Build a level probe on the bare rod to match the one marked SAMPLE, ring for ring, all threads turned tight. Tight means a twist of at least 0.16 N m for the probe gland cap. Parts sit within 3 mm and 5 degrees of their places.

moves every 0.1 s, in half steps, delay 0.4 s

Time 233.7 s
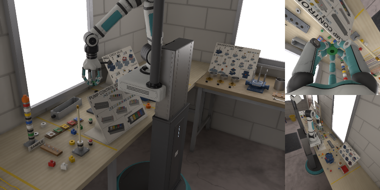C526 R436659608500600501433501426024t500479646i519494646m512516646r489516647l479493646e509537643

R479490393498486499500
R480490396497488500500
R482490412
R487492435
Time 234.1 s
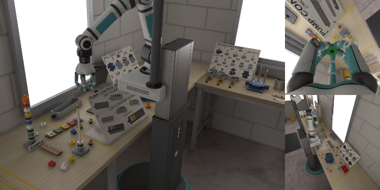C526 R430657584500600501441501419024t500479646i519494646m512516646r489516647l479493646e500540633

R494496465
hold
hold
hold
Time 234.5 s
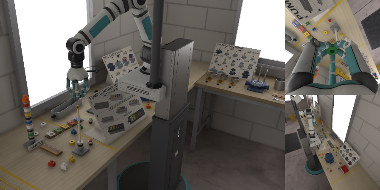C526 R426655563500600501447501415024t500479646i519494646m512516646r489516647l479493646e493545623

R502498501
hold
R503498502
R504498505
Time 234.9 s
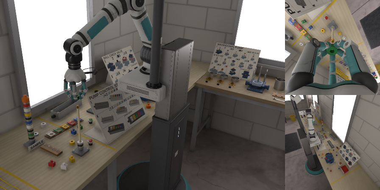C526 R426655561500600500447500415024t500479646i519494646m512516646r489516647l479493646e492545622

hold
hold
hold
R503518500
R504536498
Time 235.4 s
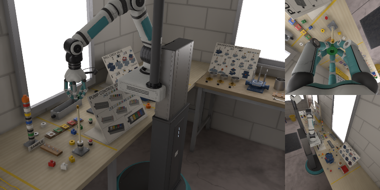C526 R426655561500600500447500415024t500479646i519494646m512516646r489516647l479493646e493545622

R501540498
R500534500
R502524501
R503516502
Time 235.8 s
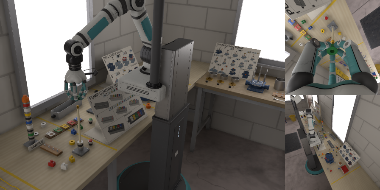C526 R426659560500600500447500415024t500479646i519494646m512516646r489516647l479493646e491546621

R503512502
R503512502
hold
R500502503
